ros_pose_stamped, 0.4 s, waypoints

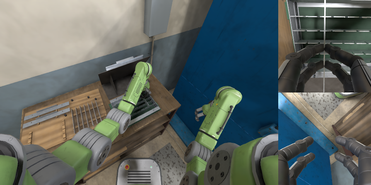R 384 -410 107, 0 0 -100, 22 97 0, 40, tips 18 -28 146, 18 28 147, -18 28 147, -18 -28 147. L 562 -17 109, -1 1 -100, -48 88 1, 0, tips 19 5 146, 18 -6 146, -18 -6 146, -18 5 145. Base. Head 0 53. Camera 98 8 768, 60 0 -80, 0 -100 0
right_pose: {position: {x: 0.3844, y: -0.4097, z: 0.1073}, orientation: {x: -0.112, y: -0.994, z: 0.001, w: 0.002}}
right_gripper: {position: 0.0400}
right_thumb: {thumb_x: 0.0184, thumb_y: -0.0281, thumb_z: 0.1464}
right_index: {index_x: 0.0184, index_y: 0.0279, index_z: 0.1467}
right_middle: {middle_x: -0.0184, middle_y: 0.0279, middle_z: 0.1467}
right_ring: {ring_x: -0.0184, ring_y: -0.0279, ring_z: 0.1468}
left_pose: {position: {x: 0.5617, y: -0.0168, z: 0.1093}, orientation: {x: 0.248, y: -0.969, z: -0.006, w: 0.005}}
left_gripper: {position: 0.0000}
left_thumb: {thumb_x: 0.0187, thumb_y: 0.0047, thumb_z: 0.1457}
left_index: {index_x: 0.0184, index_y: -0.0063, index_z: 0.1459}
left_middle: {middle_x: -0.0184, middle_y: -0.0059, middle_z: 0.1455}
left_ring: {ring_x: -0.0184, ring_y: 0.0052, ring_z: 0.1453}
base: {forward: 0.0000, left: 0.0000, turn_left: 0.000}
head: {pan: 0.000, tilt: 0.933}

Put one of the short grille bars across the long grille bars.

right_pose: {position: {x: 0.3846, y: -0.4099, z: 0.1071}, orientation: {x: -0.113, y: -0.994, z: 0.001, w: 0.002}}
right_gripper: {position: 0.0401}
right_thumb: {thumb_x: 0.0184, thumb_y: -0.0283, thumb_z: 0.1464}
right_index: {index_x: 0.0184, index_y: 0.0282, index_z: 0.1468}
right_middle: {middle_x: -0.0184, middle_y: 0.0282, middle_z: 0.1468}
right_ring: {ring_x: -0.0184, ring_y: -0.0283, ring_z: 0.1468}
left_pose: {position: {x: 0.5790, y: -0.0618, z: 0.0889}, orientation: {x: 0.248, y: -0.969, z: 0.000, w: 0.001}}
left_thumb: {thumb_x: 0.0187, thumb_y: -0.0233, thumb_z: 0.1267}
left_index: {index_x: 0.0184, index_y: 0.0348, index_z: 0.1146}
left_middle: {middle_x: -0.0184, middle_y: 0.0329, middle_z: 0.1156}
left_ring: {ring_x: -0.0184, ring_y: -0.0333, ring_z: 0.1156}
